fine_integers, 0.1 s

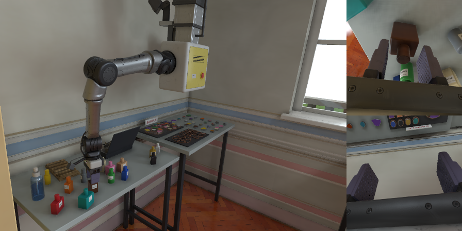R 281 -301 1442, 0 0 -100, 0 100 0, 94. L 110 612 906, 0 0 -100, 94 -34 0, 46. Base. Camera -643 1210 1476, 48 -84 -26, -85 -52 7
28065,-30054,144177,-21,-31410,10,9400,11016,61151,90554,25730,17966,-14,4622,0,0,0

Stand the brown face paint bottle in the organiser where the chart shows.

28038,-29991,144165,-26,-31412,8,9400,10984,61233,90135,25729,17985,-18,1073,-9,1,0
